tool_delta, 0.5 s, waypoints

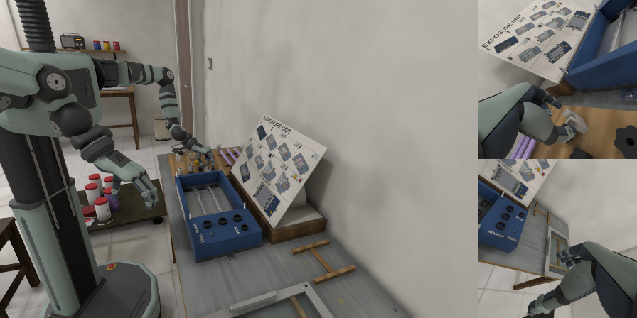R -223 317 465, 0 100 0, 99 0 -16, 81, tips 13 -8 104, 18 87 105, 3 87 105, -11 87 102. L -128 520 1053, 31 95 -9, -91 32 25, 23, tips 12 -15 104, 13 -64 105, 6 -37 62, -8 -33 55. Base. Camera 1376, 2 42 91, 100 -4 0

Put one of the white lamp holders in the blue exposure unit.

R500500500500500500500t500500500i500500500m500501500r500500500 L502503512500500500499t499501500i500500500m500500500r500500500 B500500500
